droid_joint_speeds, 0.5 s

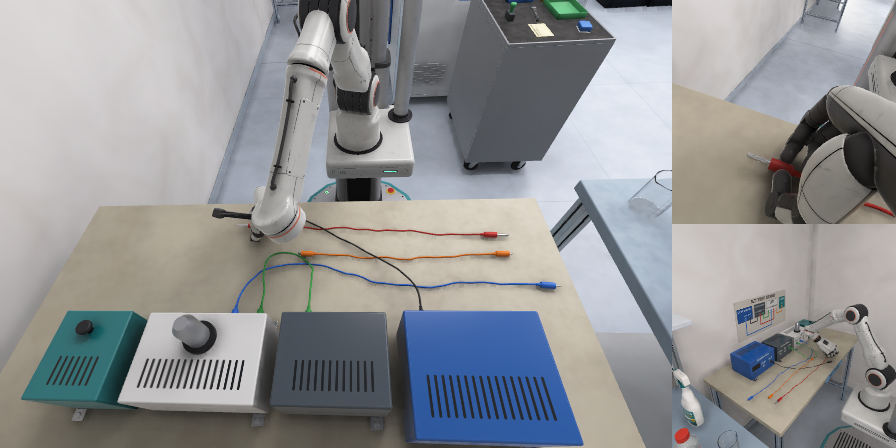R joints 17 29 100 -63 104 150, 456 -288 858, 0 -43 -90, -100 -2 1, 1, tips 25 50 154, 26 81 156, 10 63 95, -14 59 84, -31 58 76. Torso joints 427. Base. Camera 955 -2 1564, -58 -7 -81, -3 100 -6

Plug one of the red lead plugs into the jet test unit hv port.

[-0.04, -0.36, 0.22, -0.07, -0.30, -0.30, 1.00, 0.002, 0.021, -0.010, 0.004, -0.021, -0.012, 0.000, 0.002, -0.010, 0.001, 0.003, -0.010, -0.001, 0.002, -0.005, 0.000, 0.000, 0.000, 0.000]
